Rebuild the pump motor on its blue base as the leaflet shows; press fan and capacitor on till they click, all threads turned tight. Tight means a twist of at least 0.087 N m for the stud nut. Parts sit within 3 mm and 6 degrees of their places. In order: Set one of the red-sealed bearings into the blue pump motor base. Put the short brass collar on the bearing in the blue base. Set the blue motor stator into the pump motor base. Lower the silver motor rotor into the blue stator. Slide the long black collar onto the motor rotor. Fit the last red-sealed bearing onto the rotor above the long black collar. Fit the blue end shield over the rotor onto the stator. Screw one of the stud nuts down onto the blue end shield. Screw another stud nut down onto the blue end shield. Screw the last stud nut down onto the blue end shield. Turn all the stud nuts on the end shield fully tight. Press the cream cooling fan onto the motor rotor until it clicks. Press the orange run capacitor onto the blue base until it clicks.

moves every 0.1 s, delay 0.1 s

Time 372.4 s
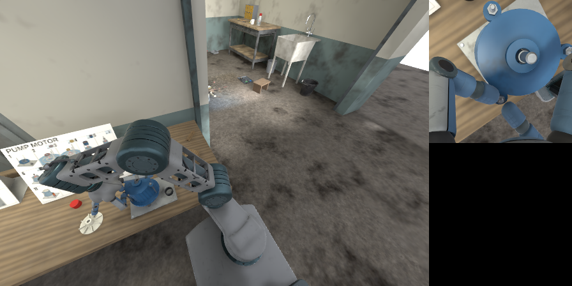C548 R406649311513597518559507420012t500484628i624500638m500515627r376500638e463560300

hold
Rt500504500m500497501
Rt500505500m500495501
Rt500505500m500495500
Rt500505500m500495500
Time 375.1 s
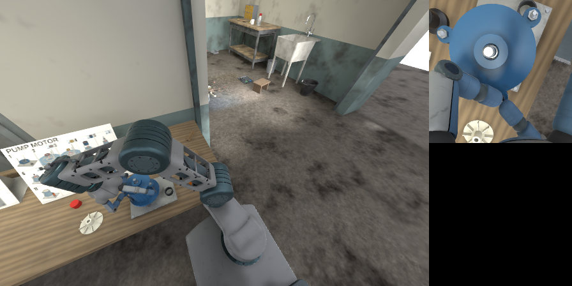C548 R406649311513597519489520403002t500490628i626500636m500511627r374500635e463560300

R500501501507556511500
R500501501507556510500
R500501501507556510500
R500501501507556510500
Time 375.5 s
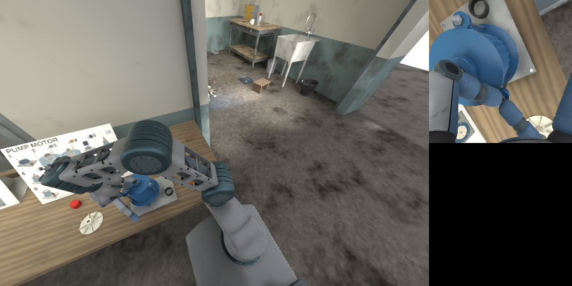C548 R406649311513597518420521444002t500490628i626500636m500511627r374500635e463561301

R500501501508556511500
R500501501508556510500e502506502
R500500501507556510500
R500501501507555511500
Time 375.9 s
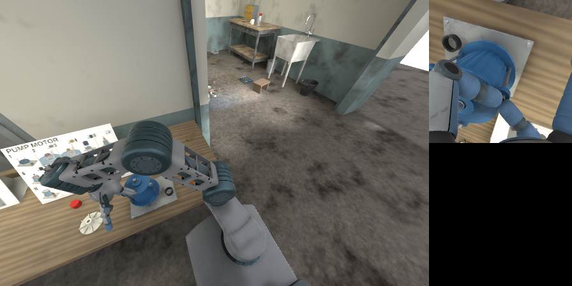C548 R406649311513597519403509523002t500490627i626500636m500511627r374500635e464562301

R500501500508555511500
R499501501507556511500
R499501501507556510500
R499501501507556511500
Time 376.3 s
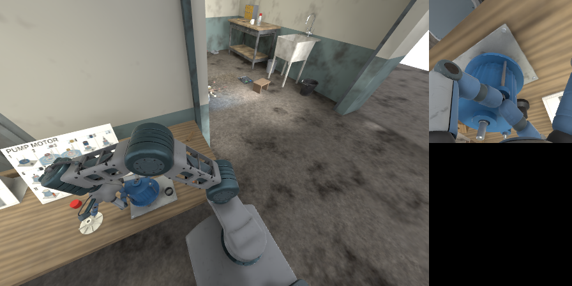C548 R406649311513597519450490586002t500490627i626500636m500511628r374500635e464564302

R500501501508556511500
R500501501507556511500
R500501501507556510500e502510502
R500501501507555510500
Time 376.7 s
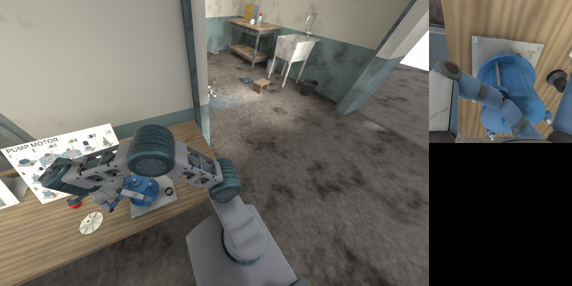C548 R406649311513597518531478593002t500490627i626500636m500511628r374500635e464565302

R500501501508555510500
R500501501508556510500
R501501501508556511500
R501501501507556511500
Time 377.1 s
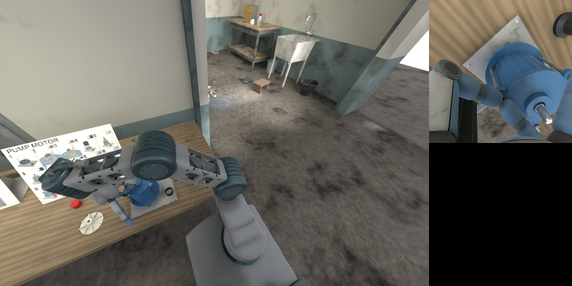C548 R406650311513597519590480538002t500490627i626500636m500511628r374500635e464570302

R500501501507556511500
R500501501508556510500e487528491
R500501500508555510500e480532487
R500502499507552509500
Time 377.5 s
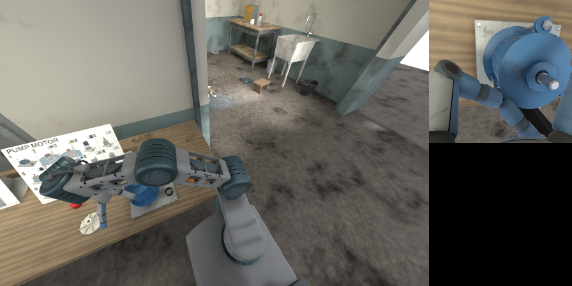C548 R405649311513597518591496458002t500490627i626500636m500511628r374500635e462577300

R499502499505533506500
hold
hold
R499501500500499499500
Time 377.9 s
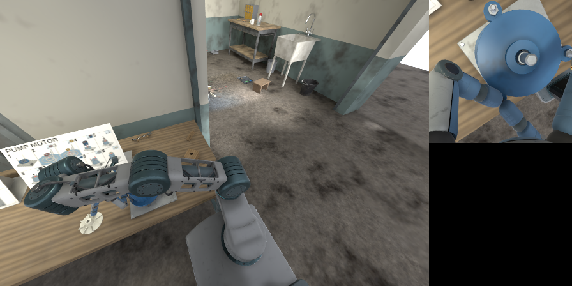C548 R406649311512598518559508420002t500490627i626500636m500511627r374500635e458583297

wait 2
Rt500501499m500498499
Rt500500501m500500499
Rt500498500m500502500
Rt500495500m500505500
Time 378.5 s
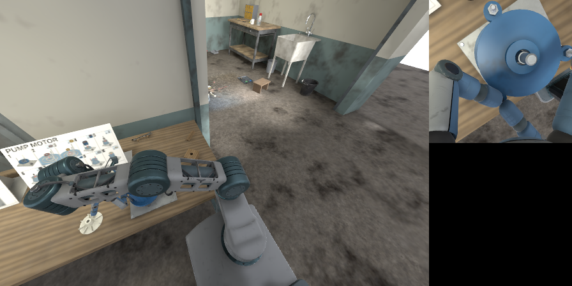C548 R406649311513597518559507420002t500490627i626500636m500511627r374500635e458583297

R500501500t500496500
R500500500500500500500t500497500m500502500
Ri499500501m500501500r501500501
Rt500499500r502500502
